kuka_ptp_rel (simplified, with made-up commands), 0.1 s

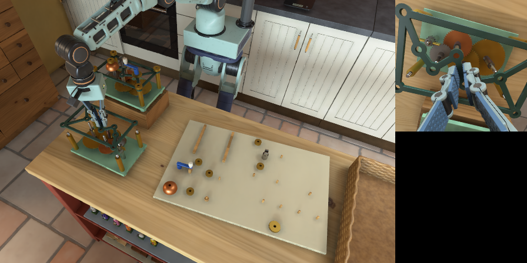R joints 6 60 -9 43 9 77 -42, 699 -114 1000, 0 1 -100, 49 -87 0, 9. Torso joints 402. Base. Camera 1120 446 1703, -58 -26 -77, -43 90 1

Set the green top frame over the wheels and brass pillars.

PTP_REL {A1 -0.04, A2 0.20, A3 0.04, A4 0.24, A5 0.00, A6 -0.46, A7 0.02}
GRIP(0.0)
